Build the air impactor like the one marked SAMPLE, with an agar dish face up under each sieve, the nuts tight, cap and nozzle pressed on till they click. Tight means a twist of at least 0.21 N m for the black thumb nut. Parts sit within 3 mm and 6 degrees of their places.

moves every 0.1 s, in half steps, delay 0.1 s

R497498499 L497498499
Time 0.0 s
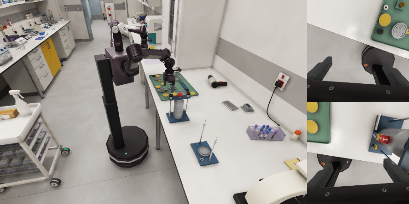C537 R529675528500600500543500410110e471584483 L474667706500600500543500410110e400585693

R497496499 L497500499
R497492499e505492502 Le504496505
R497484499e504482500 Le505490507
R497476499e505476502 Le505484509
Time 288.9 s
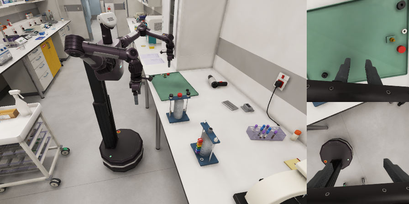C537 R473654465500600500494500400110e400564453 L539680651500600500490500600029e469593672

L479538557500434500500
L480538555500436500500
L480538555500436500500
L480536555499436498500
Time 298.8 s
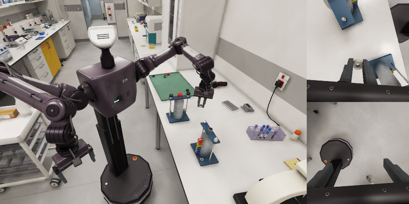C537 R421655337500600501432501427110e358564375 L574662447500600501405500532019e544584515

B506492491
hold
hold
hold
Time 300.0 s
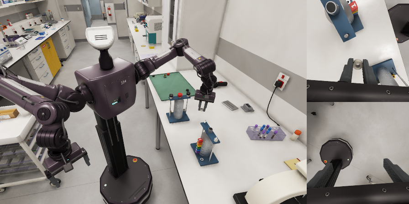C537 R419654336500600500431500428110e356564374 L574662444500600500406500533019e544584510

L505500473
L507502450
L510506436500502500500
L509512445
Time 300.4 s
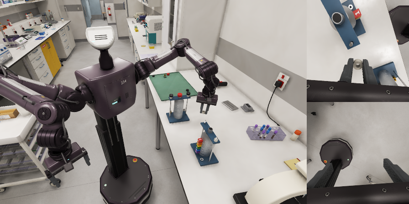C537 R420654336500600500431500428110e356564374 L576663434499600501406499534019e546582500

L505516464
L502516484
L500514500
hold
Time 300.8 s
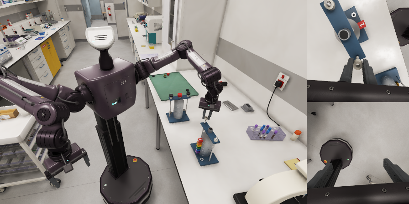C537 R419654336500600500431500428110e356564374 L577666428499600501406499534019e547583494

hold
L498500501
hold
hold
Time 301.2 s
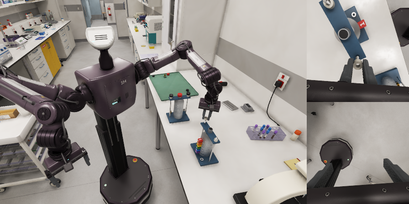C537 R419654336500600500431500428110e356564374 L577667428500600500406499534019e547583495

hold
hold
L499498503
L498498501
hold
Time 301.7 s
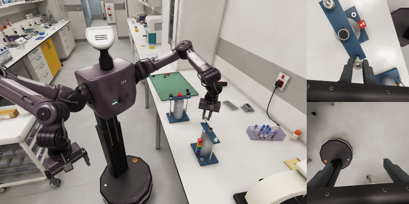C537 R419654336500600500431500428110e356564374 L577667428500600500406499534019e547583494

hold
hold
L500504504
L500510504
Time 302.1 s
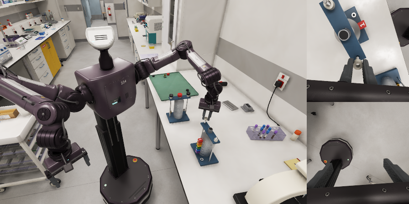C537 R419654336500600500431500428110e356564374 L577667428500600501406499534019e547583494

L499516503
L499518503
L499524503
L499530503e503508492
